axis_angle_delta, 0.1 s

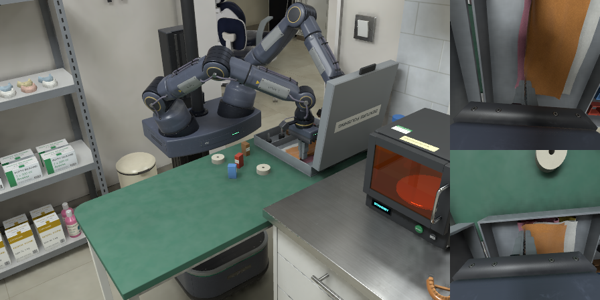R 508 139 41, 0 0 -100, -100 -3 0, 2. L 502 299 42, 0 0 -100, -100 -3 0, 2. Base. Camera 1493 -766 804, -76 44 -48, 53 84 -6

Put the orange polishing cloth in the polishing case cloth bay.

right position: 0.3 0.0 0.0; rotation: 0.09 1.00 0.00 0.8; gripper: 2.0
left position: 0.4 0.0 -0.1; rotation: -0.64 -0.32 0.70 0.6; gripper: 2.0
